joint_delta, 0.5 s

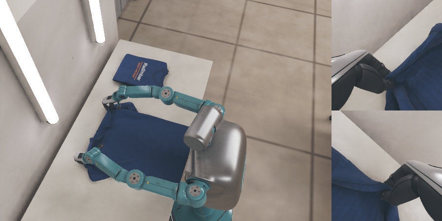R joints 99 16 -112 28 104 -40 13, 772 -257 27, 0 5 -100, 100 0 0, 0, tips 13 40 124, 21 51 126, 4 52 125. L joints 91 4 -75 25 60 -51 27, 770 139 28, 0 -5 -100, -100 0 0, 0, tips 15 -41 124, 22 -52 126, 4 -53 124. Torso joints 206. Base. Camera 152 769 1726, 13 -55 -83, -96 -28 4

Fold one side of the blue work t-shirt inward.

R500500500500500500500563t502468501i500535499m500533500 L500500500500500500500563t500533500i499467499m500466500 B500500500
